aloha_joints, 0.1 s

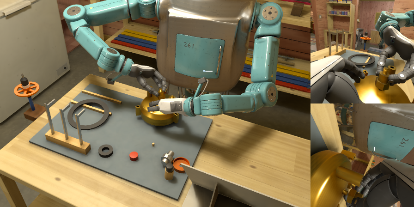R joints 77 67 -86 122 140 -45 -149, 377 -106 116, 45 74 -50, -86 51 -1, 13, tips 14 31 125, 21 59 125, 4 60 126. L joints 50 9 -41 84 86 -76 1, 420 -81 86, -62 -42 -66, -50 86 -9, 66, tips 17 -6 124, 21 -87 125, 5 -87 125. Torso joints 288. Base. Camera 1243 112 792, -75 -20 -64, -27 96 1
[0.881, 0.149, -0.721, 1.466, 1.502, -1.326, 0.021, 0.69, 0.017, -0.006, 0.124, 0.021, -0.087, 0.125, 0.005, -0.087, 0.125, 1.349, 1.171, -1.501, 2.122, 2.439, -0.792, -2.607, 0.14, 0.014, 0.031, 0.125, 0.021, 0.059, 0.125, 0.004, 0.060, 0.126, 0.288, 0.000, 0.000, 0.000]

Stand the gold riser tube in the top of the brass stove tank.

[0.873, 0.151, -0.726, 1.466, 1.493, -1.322, 0.024, 0.69, 0.013, -0.007, 0.124, 0.021, -0.087, 0.125, 0.003, -0.087, 0.126, 1.391, 1.160, -1.516, 2.121, 2.401, -0.813, -2.523, 0.00, 0.014, 0.045, 0.120, 0.021, 0.054, 0.123, 0.004, 0.052, 0.123, 0.288, 0.000, 0.000, 0.000]
